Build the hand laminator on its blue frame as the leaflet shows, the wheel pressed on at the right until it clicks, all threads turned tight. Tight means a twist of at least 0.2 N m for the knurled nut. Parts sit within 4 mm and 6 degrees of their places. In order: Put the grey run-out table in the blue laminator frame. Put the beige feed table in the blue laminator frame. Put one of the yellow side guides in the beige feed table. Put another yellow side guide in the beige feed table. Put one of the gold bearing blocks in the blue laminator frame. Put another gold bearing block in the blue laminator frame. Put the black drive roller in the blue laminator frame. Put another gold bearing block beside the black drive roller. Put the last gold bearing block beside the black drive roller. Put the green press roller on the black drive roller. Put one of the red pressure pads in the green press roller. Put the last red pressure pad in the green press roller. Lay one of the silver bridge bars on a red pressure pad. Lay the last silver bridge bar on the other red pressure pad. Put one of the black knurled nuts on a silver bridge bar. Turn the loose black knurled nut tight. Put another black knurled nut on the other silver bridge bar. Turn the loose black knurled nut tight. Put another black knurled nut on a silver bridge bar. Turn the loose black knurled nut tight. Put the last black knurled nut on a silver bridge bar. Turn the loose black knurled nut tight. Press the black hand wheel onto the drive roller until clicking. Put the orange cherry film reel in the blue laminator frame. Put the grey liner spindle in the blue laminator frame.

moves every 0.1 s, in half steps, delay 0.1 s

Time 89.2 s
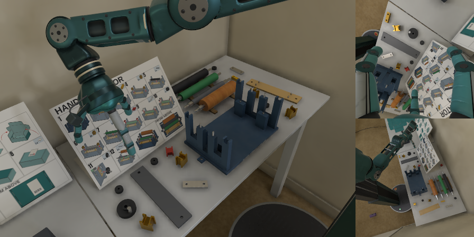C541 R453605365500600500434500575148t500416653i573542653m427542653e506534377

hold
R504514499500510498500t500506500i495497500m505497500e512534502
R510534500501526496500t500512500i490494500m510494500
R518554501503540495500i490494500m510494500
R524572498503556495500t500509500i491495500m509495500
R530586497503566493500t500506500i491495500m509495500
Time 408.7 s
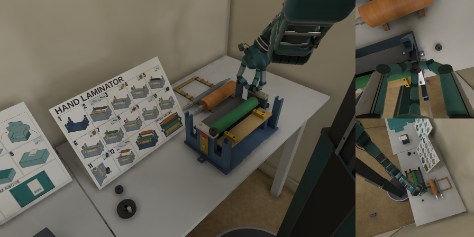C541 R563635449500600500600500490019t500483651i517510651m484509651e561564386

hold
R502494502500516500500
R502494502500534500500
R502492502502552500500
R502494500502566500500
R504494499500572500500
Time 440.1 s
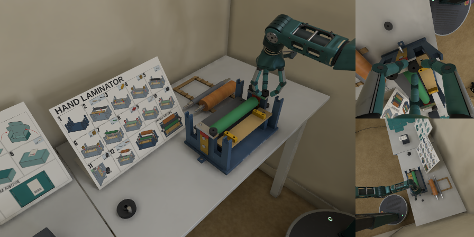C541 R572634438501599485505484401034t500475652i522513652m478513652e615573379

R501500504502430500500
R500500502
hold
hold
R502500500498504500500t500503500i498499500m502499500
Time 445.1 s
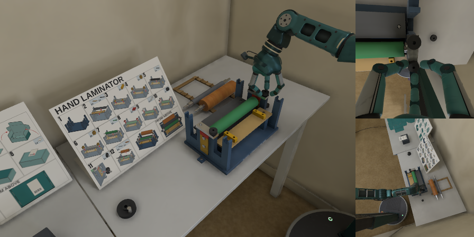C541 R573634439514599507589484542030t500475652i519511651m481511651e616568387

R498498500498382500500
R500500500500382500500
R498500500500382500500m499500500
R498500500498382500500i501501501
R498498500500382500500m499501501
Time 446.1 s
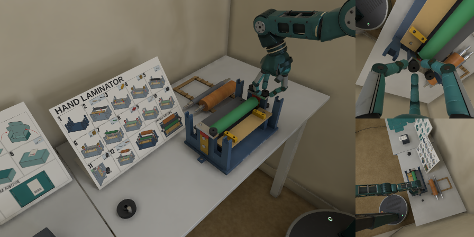C541 R572634439486599507413485546033t500475652i521512652m479512652e604554394

R500500498502382500500
R500500498502382500500
R502500498500382500500m499501500
R500500498500380500500
R500500498502382500500
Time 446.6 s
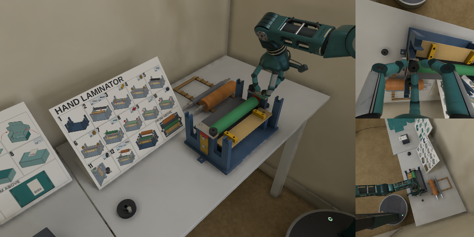C541 R572633439487599491420484442033t500475652i521512652m478513652e608565385

R502502498502382500500
R502502498500382500500
R502500500500382500500
R500500502500382502500
R501500504502390502500
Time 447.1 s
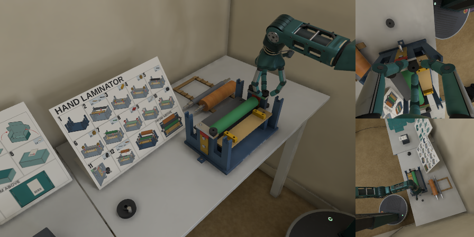C541 R572634438503599484515484402034t500475652i521512652m478513653e615572379

R499500506502430502500
hold
R502500500500496500500
hold
hold
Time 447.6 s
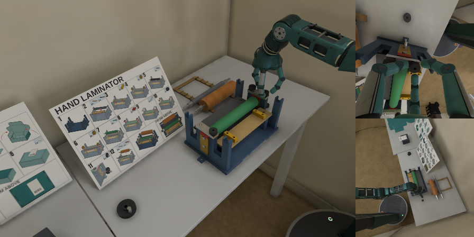C541 R572634439507599487545485412034t500475652i521512652m478513653e617573379

R500500500500504500500t500503500i498499500m503499500
R500500500500510500500t500505500i496498500m504497500
R500498498500522500500
R500498498500538500500t500505500i496498500m505497500
R501500496500570500500t500503499i497498499m504498499
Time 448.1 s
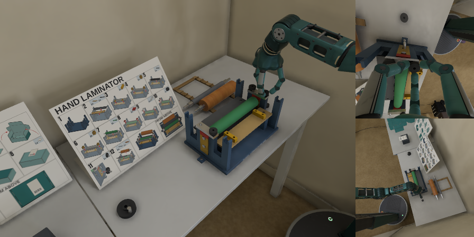C541 R572634439504599486530485406025t500479653i518510652m482510653e616573379

R501500496498600500500t500506497i494496496m507496496
R501502496498616500500t500509496i490494495m509495495
R499500496500620498500
R499500496500620498500t500510496
R499500496500620498500
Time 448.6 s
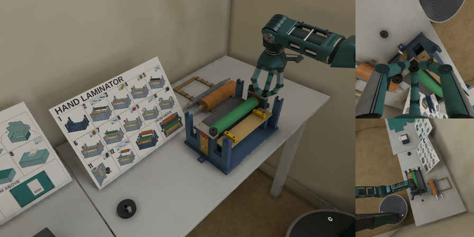C541 R572634439489599489435485426022t500479652i516509651m485509651e610568382

R499500496498618498500
R498500498498618498500
R498500498498620500500
R498500498500620500500
R498500498498618500500i492494496m506495497
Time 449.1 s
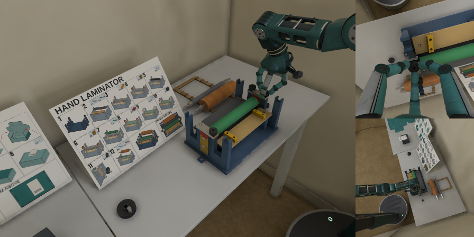C541 R572634439486599505404485525021t500479652i516509651m485509651e604557392

R498498498498618500500i492494496m506495497
R498498498498620502500i492494496m506495497
R498500500498620502500t500510496i493494496m506495497
R498500500498618502500i493494496m506495497
R498500500500618500500i493493496m506495497
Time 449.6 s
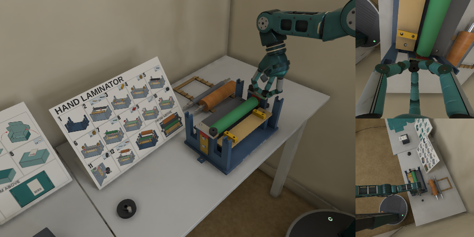C541 R572634439497599515480485597021t500479652i516509651m485509651e607555396

R498500502500620500500i493493496m506495497
R500500502500620502500i493493496m506494496
R500500502500618502500i493493497m506494497
R500500502500618502500i493493497m506494497
R502500500500618502500i493493496m506494497
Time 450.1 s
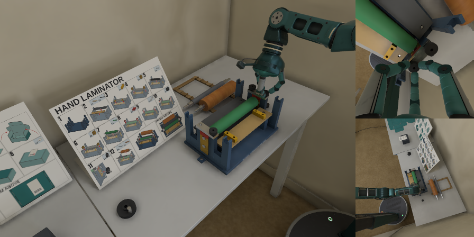C541 R572634439512599509578485561021t500479652i516509652m484509652e614565390

R502500500500618500500i493493496m506494497
R502500500500620500500i493493496m506494497
R502500500502620500500i493493496m506494497
R500500500502618500500i494493495m506494496
R498502500500610500500t500511495i494492495m506494496
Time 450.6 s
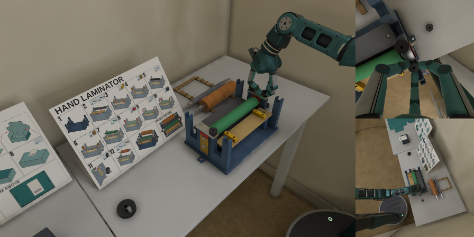C541 R572634439514599493589484458021t500479652i516509652m485509652e618572381

R498500500500570502500i494492496m505494497
R498500500i493492496m505494496
R498500500502504500500t500509496i495493497m504495498
Rt500507497i496494498m502496499
Rt500508497i496494498m503496499
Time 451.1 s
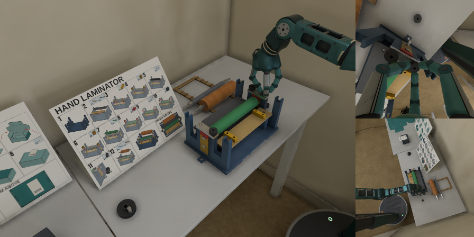C541 R572634439511599490572485432022t500480652i516509652m484509652e618573380

R500500500500498500500t500506498i496495498m503496499
R500498500500496500500t500502499i498498499m501499499
R500498500500490500500t500499500i500500499m500500499
R500498500500478500500t500499500i501501500m499501500
R502498498500464500500t500498500i502501500m498501500
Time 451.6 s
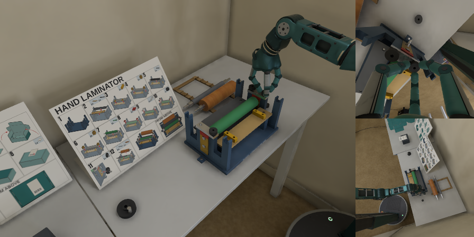C541 R572633439512599491578485439024t500479652i517510651m483510652e618573380

R504500497500432500500t500497500i502501500m498501500
R504502497498402500500i502501500m497501500
R502500498498386500500i502501500
R500500500500384500500
R500500500500384500500
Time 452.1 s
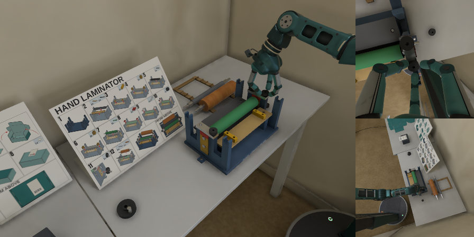C541 R573633439515599503597485520030t500476653i520511652m480511652e617570385

R500500502500384500500
R498500502498384500500i501501500m499501500
R498500500498386500500
R498498500500384500500t500499500
R500498500500384500500i501501501
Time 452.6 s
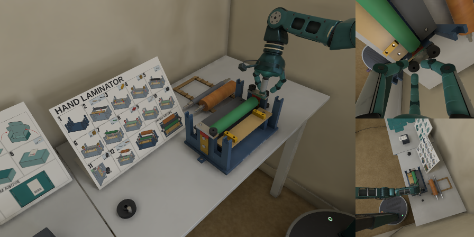C541 R573634439504599515529484595032t500476653i521512652m479512652e611560394

R500498500500384500500m499501501
R500500498500386500500
R499500496500384498500
R501500496500392498500
R503500495500432498500
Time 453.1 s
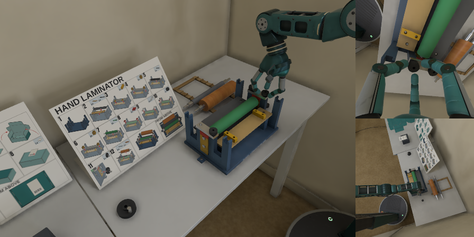C541 R572634439489599511432485571034t500475653i522513653m478513653e605554395

hold
R500500500500496500500
hold
hold
hold
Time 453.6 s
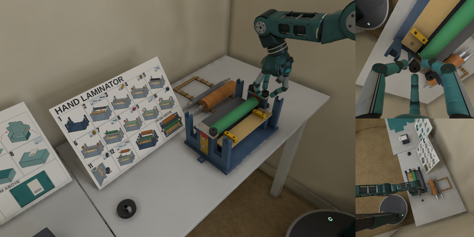C541 R573634439489599510424485563034t500475653i522513653m478513653e604555394

hold
R498500498500504500500t500505500i495497500m505497500
R498500498500510500500
R498498500500522500500t500505500i495497500m505497500
R498500502500538500500t500502499i497498498m504498498
R498500502500568500500t500505498i494496497m507496497
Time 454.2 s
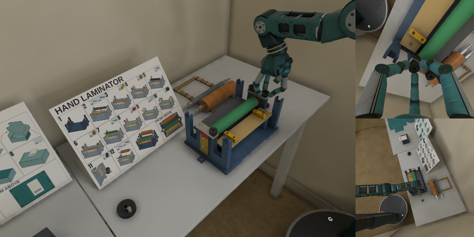C541 R572634439490599511432485572025t500479653i517510653m482511653e604553396

R498500502500598500500t500504498i496498498m505497497
R498498502500614500500t500506498
R498498502500616502500t500507497i496497498m506496497
R500500500500616502500t500508497i495497498
R500500500500616500500t500509496i495496497m507495496
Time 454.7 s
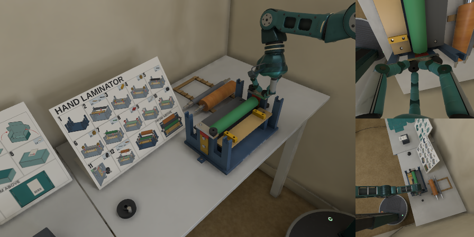C541 R572633439503599515518485597022t500479652i515509651m484510652e610559394

R500502500500616500500t500509496i494496497m508495496
R502502500500616500500t500509496i493495497m508494496
R502502500500616502500i494495497
R502502500500616502500i494495497m507495497
R502502500500614500500t500507497i496496498m504496498
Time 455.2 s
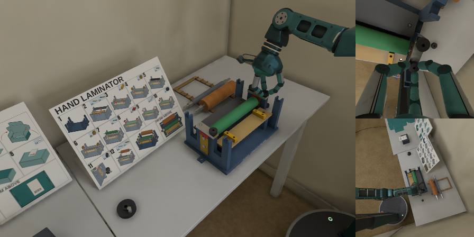C541 R572633439514599504594485529020t500480652i515509651m485509651e617569386

R502502498500614500500t500506498i498497499m502497499
R500502498502616500500i498497499m502497499
R498502500502608500500i498497499m502497499
R498502500500568500500i497496498m502497499
Ri497496498m502497499
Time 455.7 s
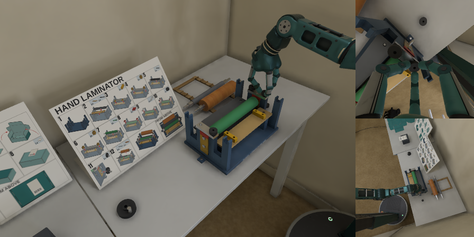C541 R572633439511599490575485436020t500481652i516509652m485509651e618573380

Ri496495498m502497499
Ri496495498m502497499
Rt500503498i497496498m502498499
R500502498500496500500t500501500i499499500m501499500
R500502498500490500500t500499500i501500500m499500500
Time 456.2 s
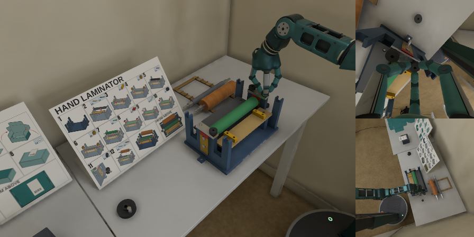C541 R572633439510599490573485433020t500481652i516509652m485509651e618573380

R500502498500480500500t500499500i501501500m499501500
R502502498500464500500t500498500i502501500m498501500
R504502497502432502500t500498500i502501500m497502500
R506504497503400504500t500497500i503502500m496502500
R504504499501386508500t500497500
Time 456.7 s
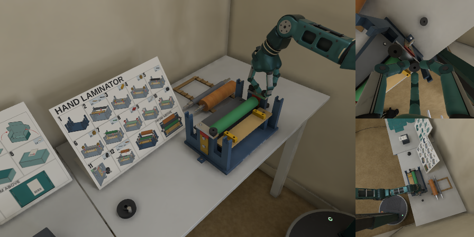C541 R572634439513599496593486467026t500478652i519511652m482510651e619573381

R502502502498384512500
R500502502495384517500
R498502502491392518500m499501501
R496500503494432511500
R498498500497476505500i501500500m499501501
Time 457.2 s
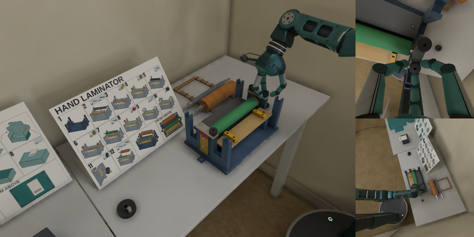C541 R572635439501600501578499562032t500475652i521512652m479512652e617563393

hold
hold
Rt500503500i498499500m502499500
Rt500508500i493496500m507496500
R500502502t500511500i490494500m510494500
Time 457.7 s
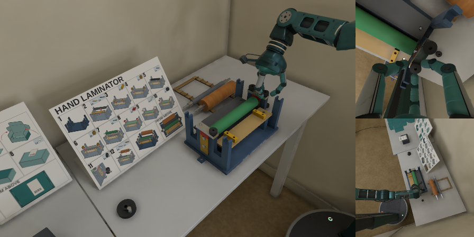C541 R572634439500600500576500566031t500476652i521512652m479512653e617563394

Rt500504498i495497498m506496497
Rt500512492i483490489m518489488
Rt500524484i470482476m532482474
Rt500530480i463479468m537479467
Rm536479469
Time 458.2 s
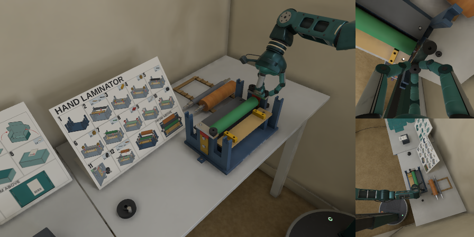C541 R572635439500600500576500565020t500482651i516509651m484509651e617563394

Ri464479470
Rt500528482
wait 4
R498494500
hold
hold
R498494500500516500500
R500494502500534500500
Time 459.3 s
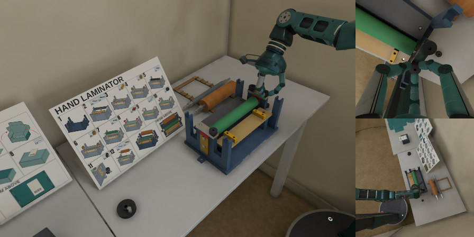C541 R572635439501600500578500562019t500483650i516509651m484509651e617563393

R500494502502550500500
R500496500502564500500
R500496500500570502500
R500496500500572502500
R500496500500572500500
